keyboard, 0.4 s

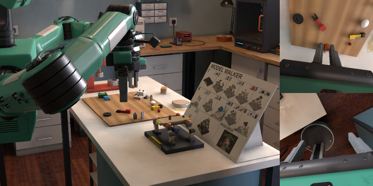R -51 315 1085, 0 100 0, 7 0 -100, 110. L -35 478 1750, -1 100 0, 90 1 43, 16. Base. Camera 1425, 0 28 96, 100 1 0

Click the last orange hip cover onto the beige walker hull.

L> d32 r5 s88 e1 x16
